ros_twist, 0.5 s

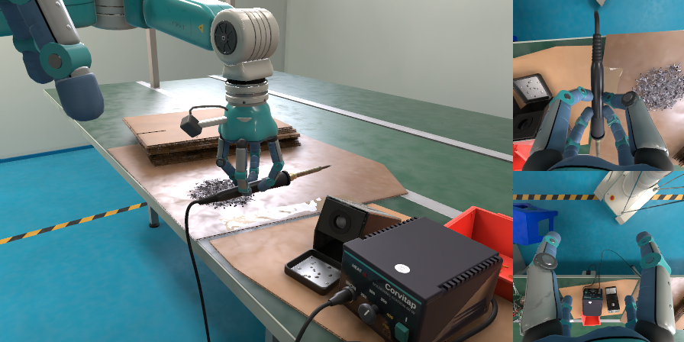R 418 20 294, 0 0 -100, 0 100 0, 126, tips 0 -73 123, 72 0 123, 0 72 123, -72 0 123. L 489 409 82, 4 2 -100, -100 6 -3, 19, tips 0 14 122, 18 0 122, 0 -19 122, -15 0 122. Camera 588 -123 325, -15 91 -38, 99 17 2

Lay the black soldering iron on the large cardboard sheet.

right_twist: {linear: {x: 0.000, y: 0.000, z: 0.000}, angular: {x: 0.00, y: 0.00, z: 0.00}}
right_gripper: {position: 0.126}
right_thumb: {thumb_x: 0.000, thumb_y: 0.000, thumb_z: 0.000}
right_index: {index_x: 0.000, index_y: 0.000, index_z: 0.000}
right_middle: {middle_x: 0.000, middle_y: 0.000, middle_z: 0.000}
right_ring: {ring_x: 0.000, ring_y: 0.000, ring_z: 0.000}
left_twist: {linear: {x: 0.054, y: 0.138, z: -0.088}, angular: {x: 0.01, y: 0.00, z: 0.00}}
left_gripper: {position: 0.005}
left_thumb: {thumb_x: 0.000, thumb_y: 0.000, thumb_z: 0.000}
left_index: {index_x: 0.000, index_y: 0.000, index_z: 0.000}
left_middle: {middle_x: 0.000, middle_y: 0.002, middle_z: 0.000}
left_ring: {ring_x: 0.000, ring_y: 0.000, ring_z: 0.000}
